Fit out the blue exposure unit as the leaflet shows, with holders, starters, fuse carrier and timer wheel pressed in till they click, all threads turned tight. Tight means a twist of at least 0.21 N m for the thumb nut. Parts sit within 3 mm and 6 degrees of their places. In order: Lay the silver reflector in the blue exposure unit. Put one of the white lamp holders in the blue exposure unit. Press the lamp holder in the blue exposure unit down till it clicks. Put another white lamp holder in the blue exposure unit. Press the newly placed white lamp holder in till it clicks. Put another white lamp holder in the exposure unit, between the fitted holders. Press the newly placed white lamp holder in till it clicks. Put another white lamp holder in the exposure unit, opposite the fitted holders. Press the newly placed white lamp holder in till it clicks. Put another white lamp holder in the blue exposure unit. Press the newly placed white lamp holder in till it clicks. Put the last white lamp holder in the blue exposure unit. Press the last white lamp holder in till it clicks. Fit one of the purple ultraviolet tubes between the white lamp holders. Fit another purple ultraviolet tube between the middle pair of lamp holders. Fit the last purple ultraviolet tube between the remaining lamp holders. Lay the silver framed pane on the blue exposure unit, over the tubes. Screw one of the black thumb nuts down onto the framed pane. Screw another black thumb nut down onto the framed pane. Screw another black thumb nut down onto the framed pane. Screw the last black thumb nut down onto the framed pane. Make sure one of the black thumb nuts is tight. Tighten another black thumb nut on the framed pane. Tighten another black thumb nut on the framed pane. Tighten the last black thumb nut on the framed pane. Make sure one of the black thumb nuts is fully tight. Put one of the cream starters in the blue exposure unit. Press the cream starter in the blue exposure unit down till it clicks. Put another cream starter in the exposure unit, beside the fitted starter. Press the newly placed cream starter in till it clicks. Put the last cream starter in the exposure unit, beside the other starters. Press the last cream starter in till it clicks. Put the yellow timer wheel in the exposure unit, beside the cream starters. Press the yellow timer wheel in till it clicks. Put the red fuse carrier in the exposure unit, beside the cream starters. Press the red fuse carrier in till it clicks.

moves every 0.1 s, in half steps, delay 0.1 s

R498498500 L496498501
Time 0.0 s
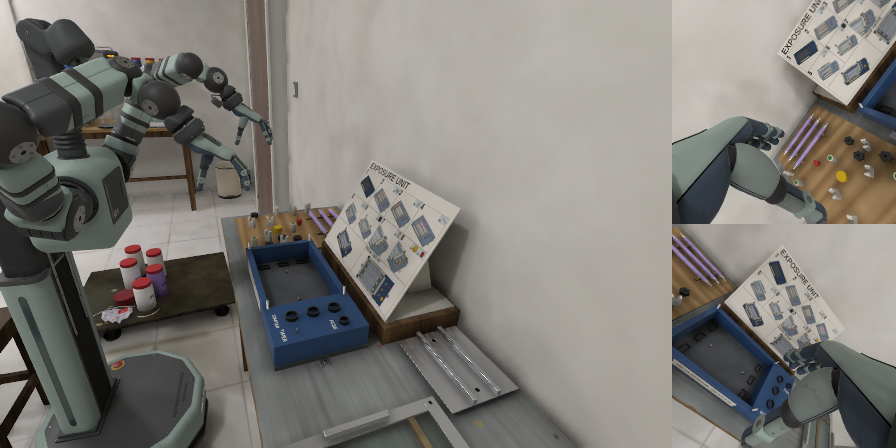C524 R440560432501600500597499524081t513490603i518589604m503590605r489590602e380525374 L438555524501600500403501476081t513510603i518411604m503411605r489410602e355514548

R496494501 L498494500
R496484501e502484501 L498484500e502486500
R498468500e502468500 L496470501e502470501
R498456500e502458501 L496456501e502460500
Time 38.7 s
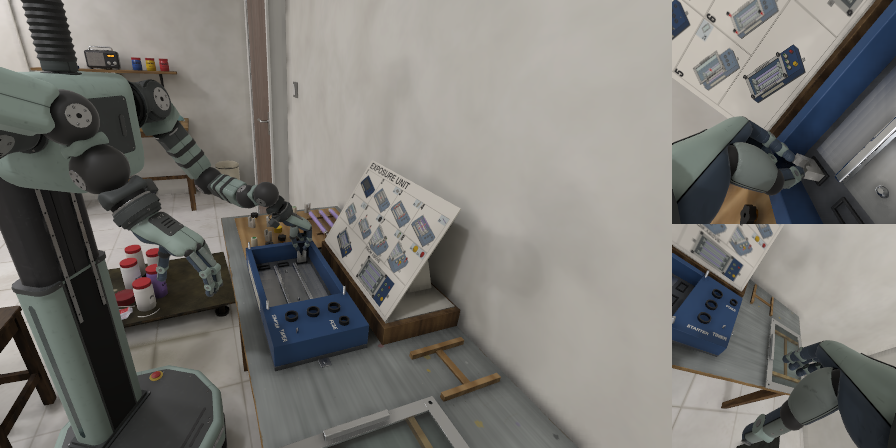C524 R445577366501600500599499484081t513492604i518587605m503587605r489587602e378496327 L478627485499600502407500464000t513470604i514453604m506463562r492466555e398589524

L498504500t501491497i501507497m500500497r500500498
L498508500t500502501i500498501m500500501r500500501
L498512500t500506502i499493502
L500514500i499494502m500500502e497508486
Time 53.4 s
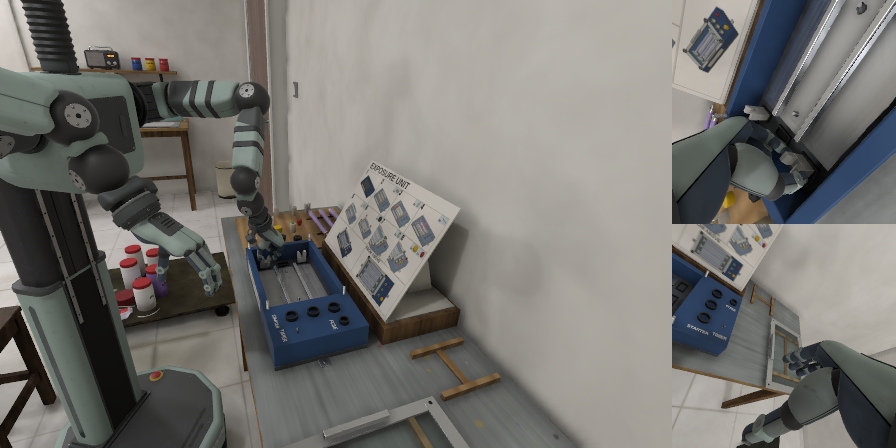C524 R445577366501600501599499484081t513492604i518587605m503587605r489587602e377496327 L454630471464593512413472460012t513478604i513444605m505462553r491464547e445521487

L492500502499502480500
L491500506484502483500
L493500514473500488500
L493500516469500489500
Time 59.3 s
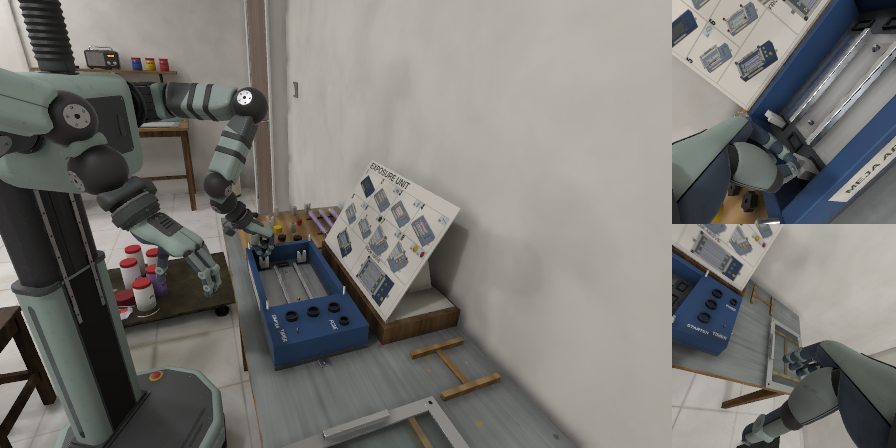C524 R445577366502600501599499484081t513492604i518587605m503587605r489587602e378496327 L452628473502600500406502466000t513465602i515458602m506463560r492466554e445525485

L494496501t499512502i498485503m500500501r500500502
L496482501t499519502i498479503m500500502r500500503
L499470506t499521502i498479502
L505466530t500515501i499487501
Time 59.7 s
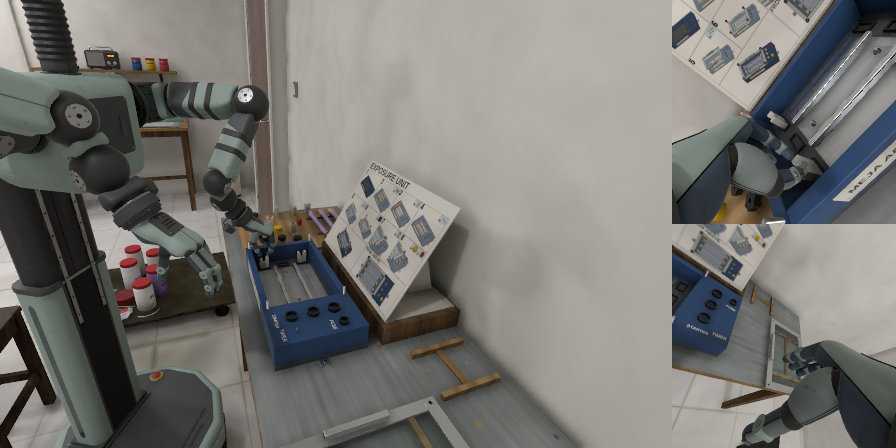C524 R445577366501600501599499484081t513492604i518587605m503587605r489587602e378496327 L452626473501600500406501466011t513477604i513443605m506463561r492466555e445523485

L512468553500504500500t500506500i500495500
L512480561500506502500i500499500
L510492559500504502500i500501500e496482579
L509498557500504502500
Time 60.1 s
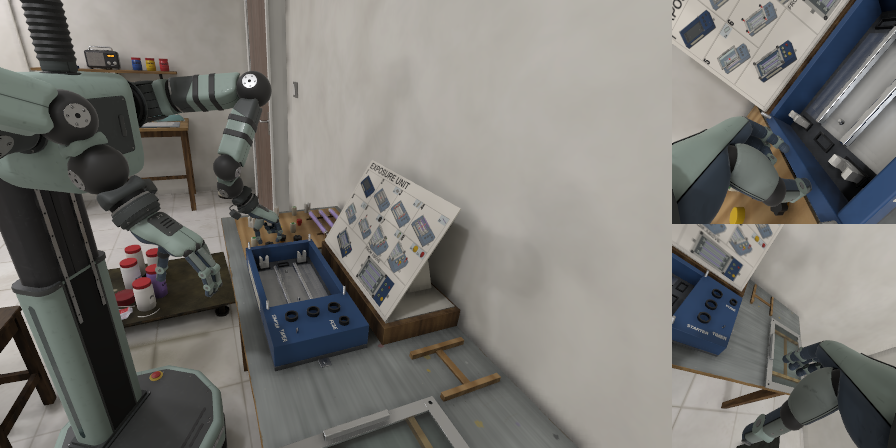C524 R445577366502600501599499484081t513492604i518587605m503587605r489587602e377496327 L455620484501600501405501468024t512486604i513435605m506463562r492466556e445515496

L510498559501504504500
L509496576500506502500
L511492594500508500500
L506490605500508498500
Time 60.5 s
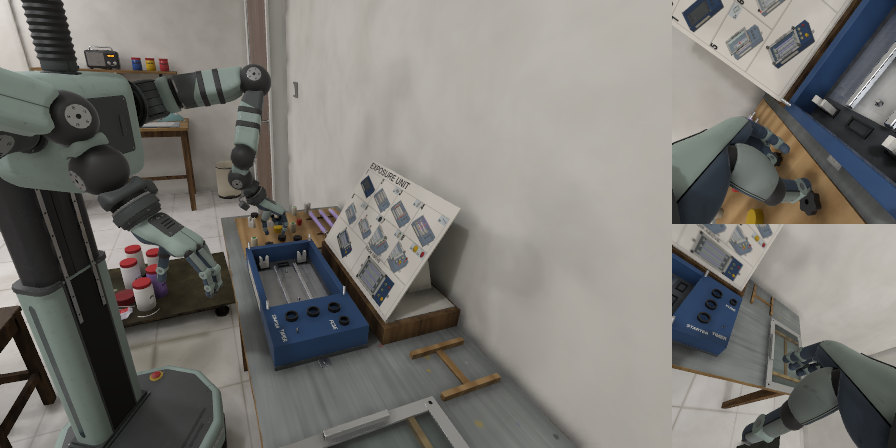C524 R445578365501600501599499483081t513492604i518587605m503587605r489587602e377496327 L458620499499600502404500471024t512486604i513436605m506463562r492466556e442511516

L494490608499510496500
L479492603499510496500
L466496600498510499500
L457498596498510500500
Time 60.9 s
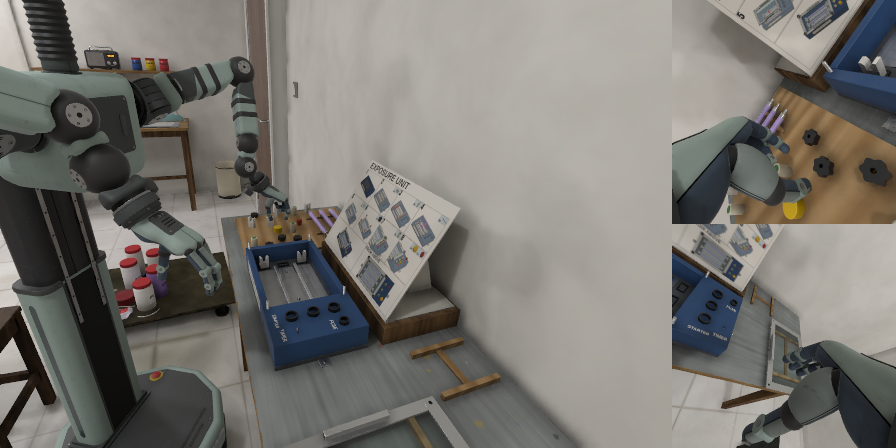C524 R445577366502600500599499484081t513492604i518587605m503587605r489587602e377496327 L455618523501600502403501477024t512486604i513436605m506463562r492466556e424506544

L453500597500510500500
L453504597502508500500
L452512595502508500500
L462530576500508500500
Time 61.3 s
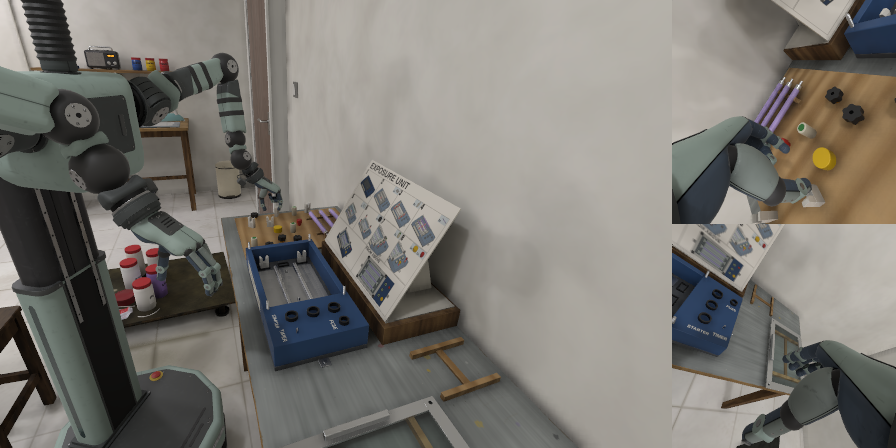C524 R445577366501600500599499483081t513492604i518587605m503587605r489587602e378496327 L445619545500600502401500484024t512486604i513436605m506463562r492466556e409504556

L473544551500506500500
L484532526
L494510508
hold
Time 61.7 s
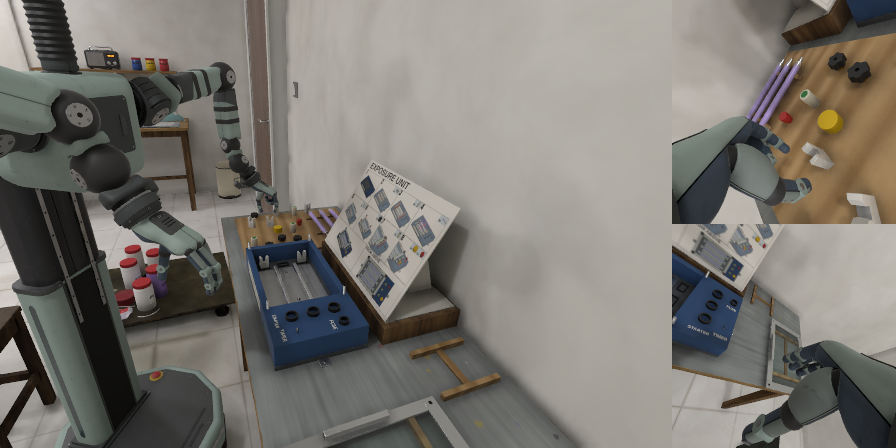C524 R445577366501600500599499484081t513492604i518587605m503587605r489587602e378496327 L441626555500600501401500487024t512486604i513436605m506463562r492466556e405510560

hold
hold
hold
L500498498
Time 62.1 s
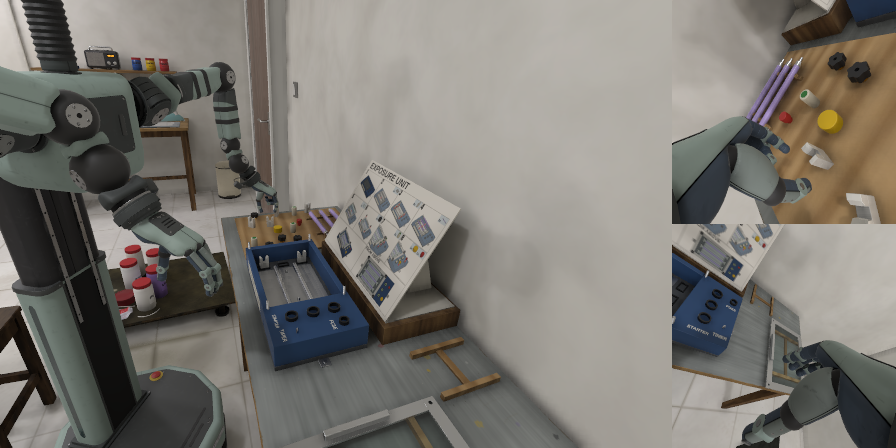C524 R445577366501600500599499484081t513492604i518587605m503587605r489587602e378496327 L441626554500600502401500487024t512486604i513436605m506463562r492466556e405511560

L499498496
hold
hold
hold
L505508487500504498500
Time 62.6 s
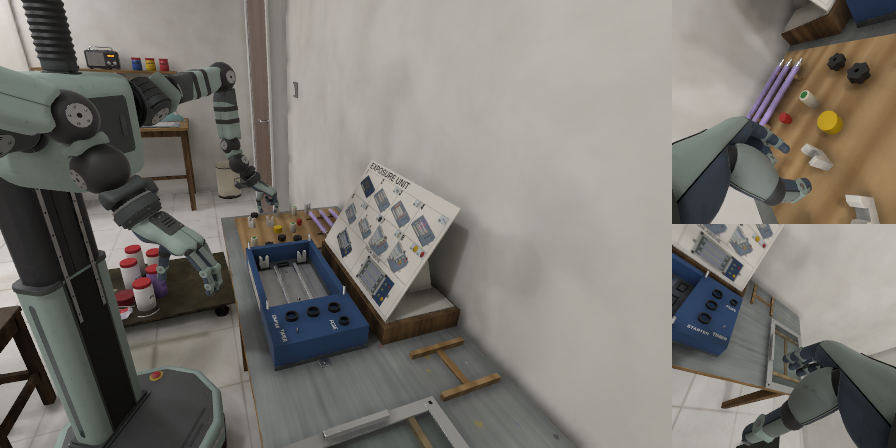C524 R445577366501600500599499484081t513492604i518587605m503587605r489587602e378496327 L441626554500600502401500487024t512486604i513436605m506463562r492466556e405511560

L509518475500506498500
L506524480
L502526489
L501516496
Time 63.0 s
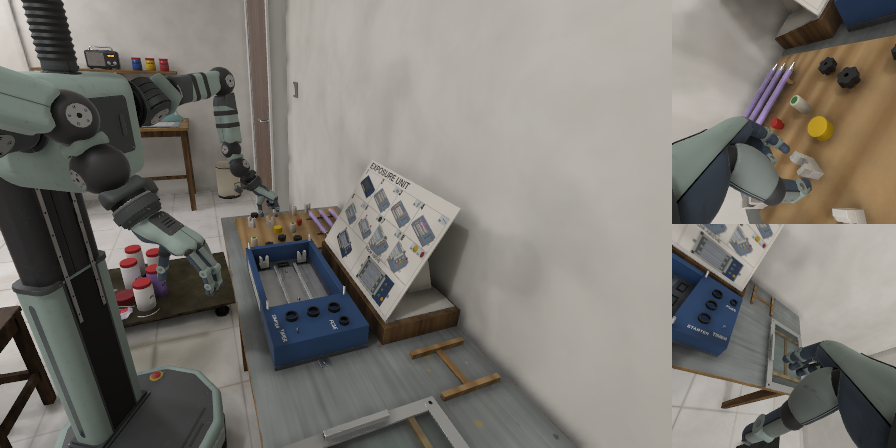C524 R445577366501600500599499484081t513492604i518587605m503587605r489587602e378496327 L442630550501600501401501490024t512486604i513436605m506463562r492466556e403515562

hold
hold
hold
L498500500t500497500i500504500
L498502500t500495500i500505500
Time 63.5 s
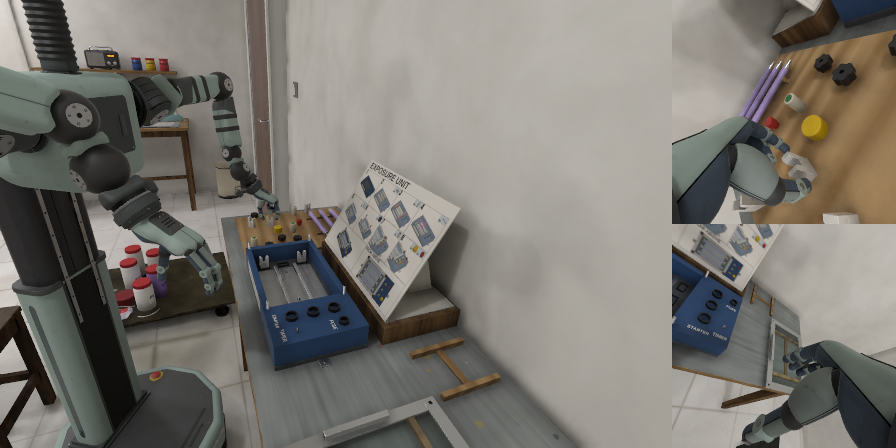C524 R445577366501600500599499483081t513492604i518587605m503587605r489587602e378496327 L443632550501600502401501490024t512486604i513436605m506463562r492466556e402518563

Li500505500
Lt500496500i500505500
Lt500496500i500505500
Lt500496500i500505500
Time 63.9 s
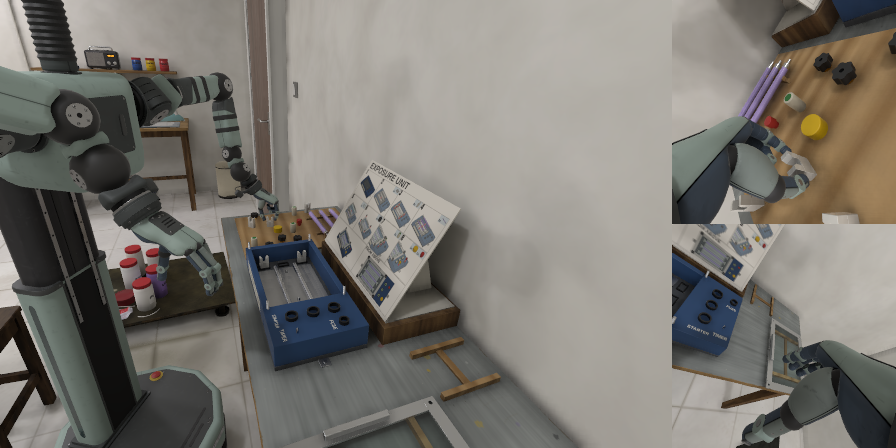C524 R445577366501600500599499483081t513492604i518587605m503587605r489587602e378496327 L443632550501600501401501490016t513481604i513442605m506463562r492466556e401519563

Lt500496500i500506500
Lt500498499i500504499
Lt500493498i501508497m500500499r500500498
Lt501488497i502512496m500500497
L496492501t501487497r500500497
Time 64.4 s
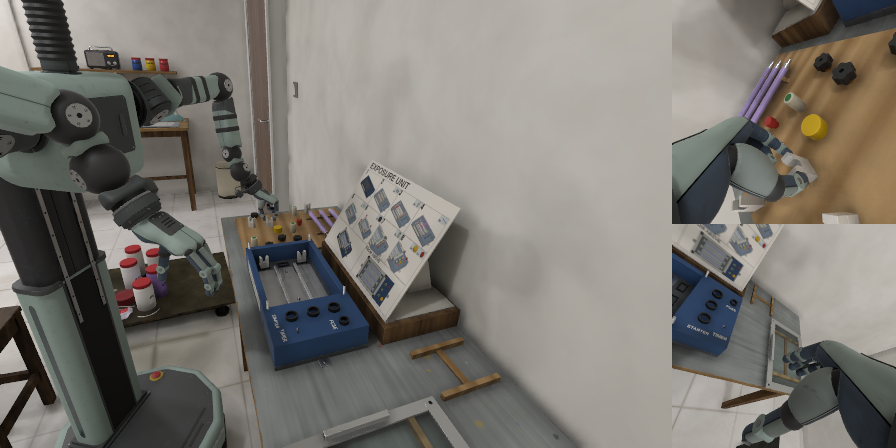C524 R445577366501600500599499484081t513492604i518587605m503587605r489587602e378496327 L443632550501600502401501490014t512480604i513445605m506463562r492466555e401519563

L496482501t501487497i502511497m500500497
L498466499t501487497m500500497r500500498
L499456496r500500498
L500470498m500500497r500500498
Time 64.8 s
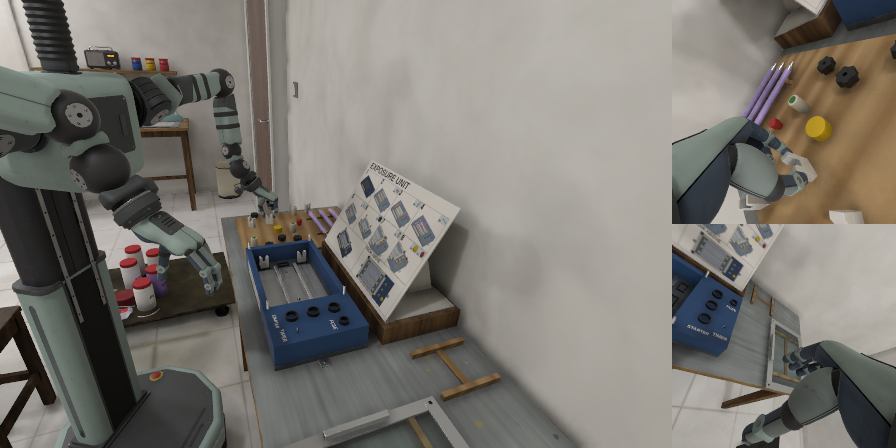C524 R445577366501600500599499483081t513492604i518587605m503587605r489587602e378496327 L442628550501600501401501490012t513479604i513446605m506463558r492466552e404514561

hold
Li501512496m500500498r500500498
Lm500500498r500499498
hold
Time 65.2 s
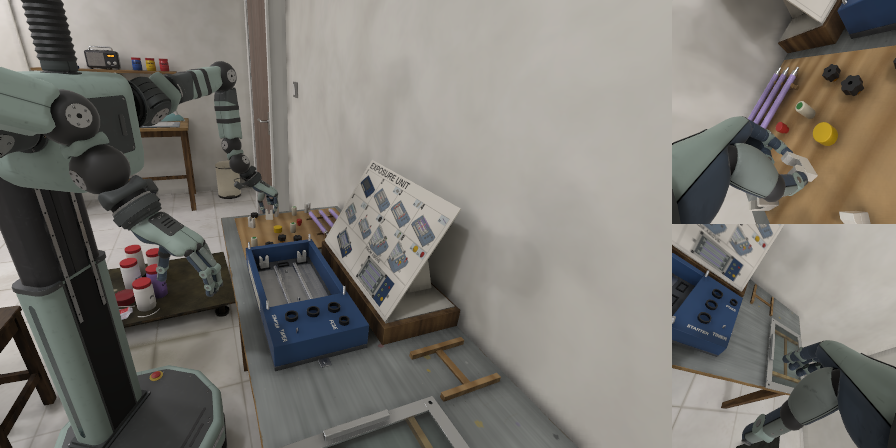C524 R445577366501600500599499484081t513492604i518587605m503587605r489587602e378496327 L442625550501600502401501490012t513479604i513445605m506463555r492466550e406510559

L498498499
L512488479502498500500t502482495i503517494m500499499r500499498
L534474445506494499500t502481494i503518494
L551464420510492498500t502480494i503519494e524482480
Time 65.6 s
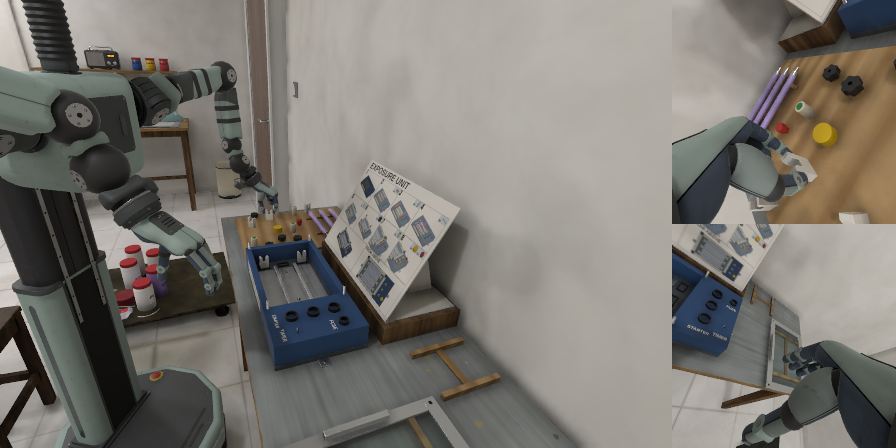C524 R445577366502600500599499483081t513492604i518587605m503587605r489587602e378496327 L444624549501600502401501489012t513479604i513446605m506463554r492465548e407509559

L558462413510492498500r500499499
L556462413510490498500
L551466412510488500500
L542472408511490502500
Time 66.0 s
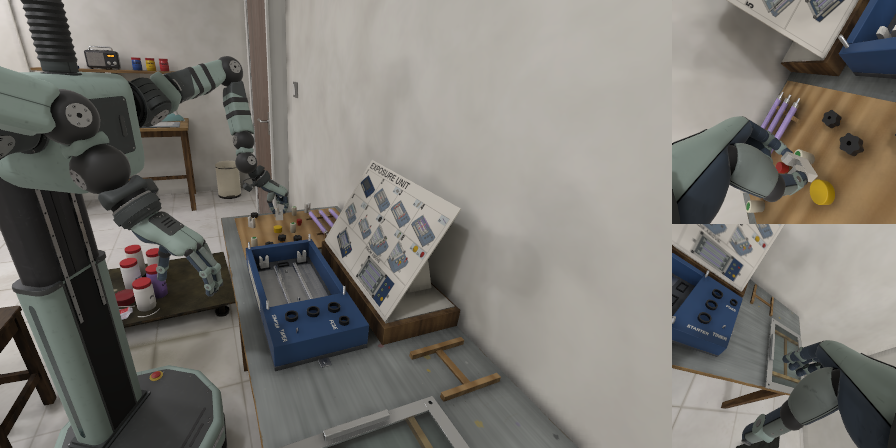C524 R445577366501600500599499483081t513492604i518587605m503587605r489587602e378496327 L456616531503600509402504482012t513479604i513446605m506462553r492464547e415506552

L532478400509490502500
L521484395509490502500
L511488395510488500500
L504494394512488497500e554526336
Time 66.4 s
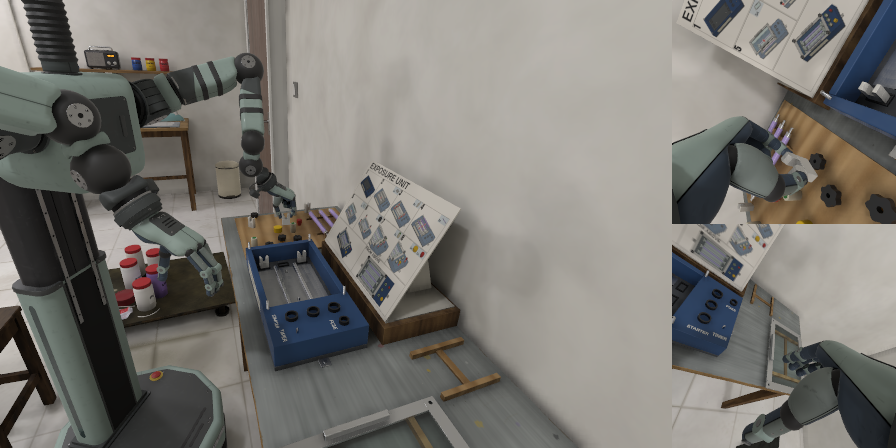C524 R445577366501600500599499483081t513492604i518587605m503587605r489587602e378496327 L464612509501599515403504476012t513479604i513446605m506462553r492464547e436504524

L500502393512488497500e532530345
L498520402512488497500e513538343
L498548418512488497500e496546351
L499566441508492498500e490564385
